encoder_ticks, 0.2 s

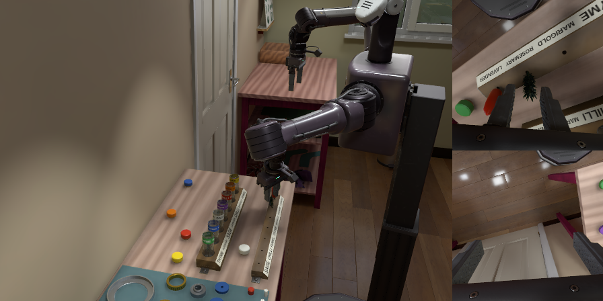R joints 162 56 -146 118 -84 33 135, 397 -320 366, 0 0 -100, 0 100 0, 110. L joints 82 55 -112 128 -56 -20 127, 333 132 85, 8 -21 -97, 47 87 -15, 30. Torso joints 869. Base. Camera -45 1392 912, 36 -82 -44, -91 -41 1
3892,2688,385,3392,1092,2429,3586,110,2985,2671,773,3501,1415,1821,3496,30,869,0,0,2048

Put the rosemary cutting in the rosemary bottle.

3891,2688,385,3392,1092,2429,3585,110,2986,2671,774,3500,1415,1822,3496,27,869,0,0,2048
